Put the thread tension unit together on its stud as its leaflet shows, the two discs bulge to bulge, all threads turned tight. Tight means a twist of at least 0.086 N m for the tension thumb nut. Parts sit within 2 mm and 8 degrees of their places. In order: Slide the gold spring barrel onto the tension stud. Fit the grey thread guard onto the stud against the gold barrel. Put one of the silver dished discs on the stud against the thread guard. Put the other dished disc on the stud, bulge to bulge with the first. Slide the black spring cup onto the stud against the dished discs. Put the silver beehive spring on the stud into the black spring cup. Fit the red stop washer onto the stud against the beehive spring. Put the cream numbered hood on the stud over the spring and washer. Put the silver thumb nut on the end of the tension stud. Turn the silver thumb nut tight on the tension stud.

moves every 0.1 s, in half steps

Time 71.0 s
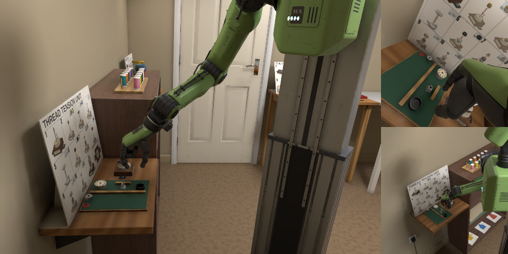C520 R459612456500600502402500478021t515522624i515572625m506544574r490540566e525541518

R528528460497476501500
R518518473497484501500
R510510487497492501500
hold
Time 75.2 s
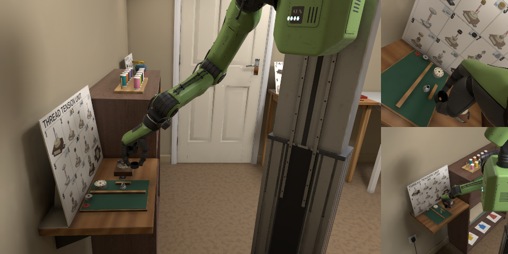C520 R457608459501600503400501491013t515528624i515566625m506545563r490544556e522538519

R476470536504534502500
R477480534502534501500
R478486532501534503500
R479490530501534503500
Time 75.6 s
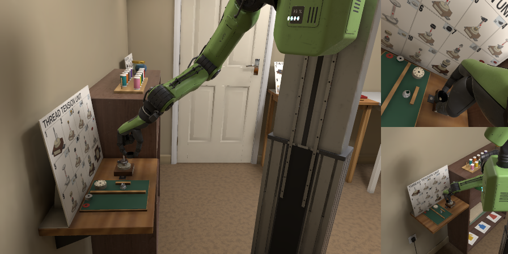C520 R452604467500600504401500516013t515528624i515566625m506545563r490544556e517535521

R481494529501534503500
R481498529499534502500
R482498527498534504500
R483498525500534504500
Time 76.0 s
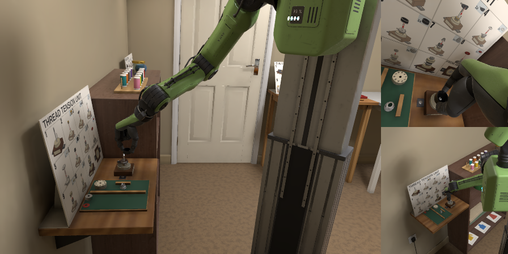C520 R448603473499600503409498540013t515528624i515566625m506545563r490544556e515535519

R484498528501534503500
R485500526500534504500
R485502524500534504500
R487506521498528504500
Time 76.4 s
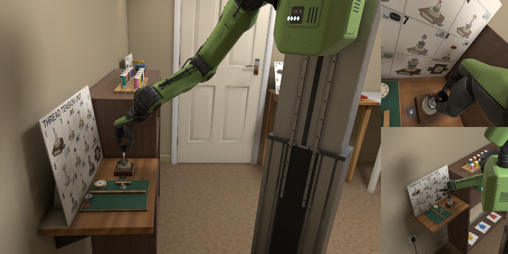C520 R445603478497600503422496562013t515528624i515566625m506545563r490544556e513537516

R492514514499518502500
R496516509498508499500
hold
R499500502500500500500
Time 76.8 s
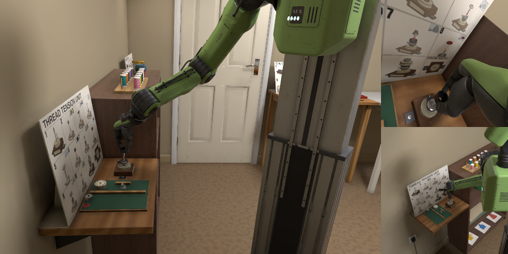C520 R444606480497600503427496569013t515528624i515566625m506545563r490544556e512538514

hold
hold
R500502500
R499506502
R499510502
